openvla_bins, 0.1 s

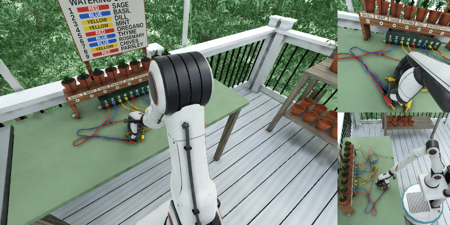R -224 119 903, -41 74 53, -31 -66 69, 10, tips 24 44 155, 25 89 157, 9 62 105, -14 57 94, -30 56 84. Base. Head -33 44. Camera 721, 0 -72 -69

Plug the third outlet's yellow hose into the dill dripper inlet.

128 127 130 128 130 131 19 128 128 128 128 128 128 128 128 128 128 128 128 128 128 128 128 128 128 128 128
